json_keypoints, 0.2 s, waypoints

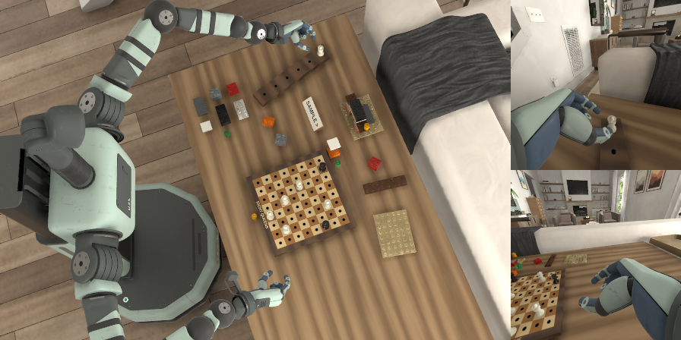R 509 -241 159, 26 72 -65, 94 -34 1, 18, tips 13 18 104, 13 61 105, 5 36 62, -8 33 55. L 652 486 90, 59 -34 -73, -50 -86 -1, 18, tips 13 -18 105, 13 -61 105, 6 -36 62, -9 -34 56. Base. Camera 595 -526 1868, -7 32 -94, 99 -5 -9
{"right": {"points": [477.5, -326.9, 236.4, 491.6, -234.6, 158.7, 527.0, -247.4, 158.9], "thumb": [12.9, 18.4, 104.4], "index": [13.1, 60.8, 104.9], "middle": [5.4, 36.3, 62.1], "ring": [-8.3, 33.4, 55.1]}, "left": {"points": [580.7, 526.7, 177.5, 642.1, 469.6, 89.6, 661.2, 502.4, 89.8], "thumb": [12.7, -18.0, 104.5], "index": [13.0, -60.7, 105.1], "middle": [5.6, -36.4, 61.8], "ring": [-8.8, -33.5, 55.5]}, "base": [0.0, 0.0, 0.000]}

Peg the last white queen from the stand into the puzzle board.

{"right": {"points": [477.5, -327.2, 236.4, 491.4, -234.8, 158.7, 527.0, -247.8, 158.9], "thumb": [13.0, 18.2, 104.4], "middle": [5.4, 36.3, 61.7], "ring": [-8.3, 33.7, 54.4]}, "left": {"points": [582.7, 538.5, 168.4, 644.2, 481.6, 80.5, 663.4, 514.5, 80.8], "thumb": [12.6, -18.1, 104.5], "middle": [5.6, -36.5, 61.9], "ring": [-8.8, -33.5, 54.8]}, "base": [-0.3, 0.2, 0.000]}
